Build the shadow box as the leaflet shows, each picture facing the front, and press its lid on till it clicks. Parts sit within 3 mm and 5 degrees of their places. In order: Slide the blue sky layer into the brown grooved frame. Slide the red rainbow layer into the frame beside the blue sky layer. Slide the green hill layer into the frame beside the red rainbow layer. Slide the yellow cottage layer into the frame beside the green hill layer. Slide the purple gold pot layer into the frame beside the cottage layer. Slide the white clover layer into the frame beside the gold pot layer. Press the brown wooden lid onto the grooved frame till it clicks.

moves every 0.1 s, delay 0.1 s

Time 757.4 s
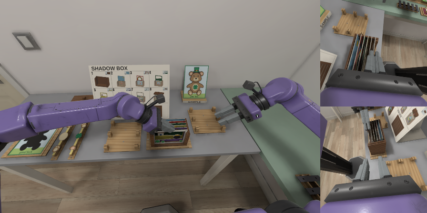C545 R559599325423563497496500600028e632584251 L514609320574567503505500400003e399559280

hold
hold
L499492500
L496484500500498500540
L482479502501493500500
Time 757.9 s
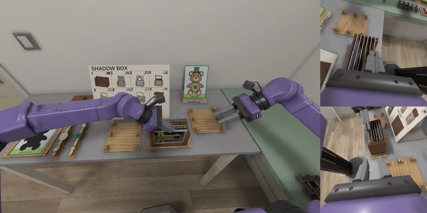C545 R559599325423563497496500600028e632584251 L514608320574567503505500400003e399559280

L465480503501487500500
L447488505501482499500
L436496505501478499500
L431503505501476499500
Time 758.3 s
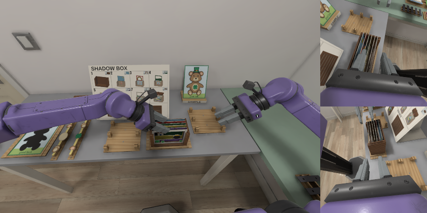C545 R559599325423563497496500600028e632584251 L505602321573567512516501401043e392555273

L430506506501476499500e461499444
L431507506501476499500e464504443
L430507506501475499500
L429507507500475500500
